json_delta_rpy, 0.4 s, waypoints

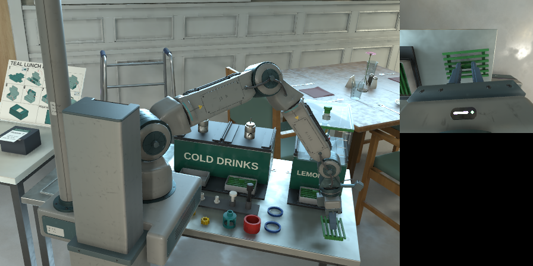R 388 -526 768, 4 -20 -98, -99 -14 -1, 23. Base. Camera -857 -427 1620, 87 26 -42, 30 -95 3

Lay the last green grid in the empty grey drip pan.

{"arm": {"position": {"x": 64.6, "y": 132.9, "z": 27.3}, "rotation": {"roll": 0.0, "pitch": 0.1, "yaw": 20.6}, "grip": 0.00}}
